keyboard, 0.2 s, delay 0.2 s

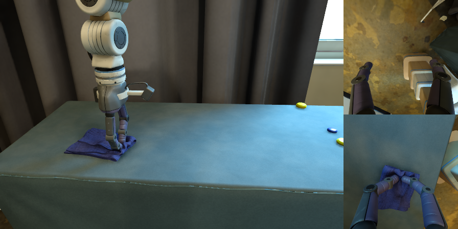R -128 299 475, 0 100 0, -14 0 -99, 5, tips 0 -13 145, 0 9 145. L -846 97 195, 0 100 0, 78 0 63, 126, tips 0 75 146, 0 -74 147. Camera 320, -1 44 90, 100 3 0

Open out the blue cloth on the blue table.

R> a3 r14 s3 z3 thumb 0 -1 1
